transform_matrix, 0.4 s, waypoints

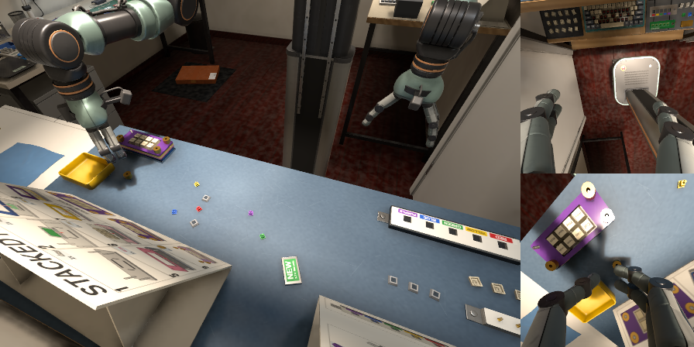R 483 -331 75, 0 0 -100, 61 79 0, 19, tips 0 -19 145, 12 17 146, -12 18 147. L 173 263 62, -1 -1 -100, -13 -99 1, 126, tips 0 75 145, 12 -74 147, -12 -74 147. Base. Camera 757 152 471, -61 -27 -75, -37 93 -3
right matrix: -0.791 0.611 0.005 0.483 0.611 0.791 0.003 -0.331 -0.002 0.005 -1.000 0.075; gripper: 0.019; thumb: 0.000 -0.019 0.145; index: 0.012 0.017 0.146; middle: -0.012 0.018 0.147
left matrix: 0.991 -0.131 -0.008 0.173 -0.131 -0.991 -0.007 0.263 -0.007 0.008 -1.000 0.062; gripper: 0.126; thumb: 0.000 0.075 0.145; index: 0.012 -0.074 0.147; middle: -0.012 -0.074 0.147
base: 0.000 0.000 0.000

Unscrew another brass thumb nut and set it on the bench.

right matrix: -0.044 0.999 0.003 0.465 0.999 0.044 -0.001 -0.348 -0.002 0.003 -1.000 0.074; thumb: 0.000 -0.018 0.145
left matrix: 0.991 -0.131 -0.007 0.173 -0.131 -0.991 -0.006 0.263 -0.006 0.007 -1.000 0.062
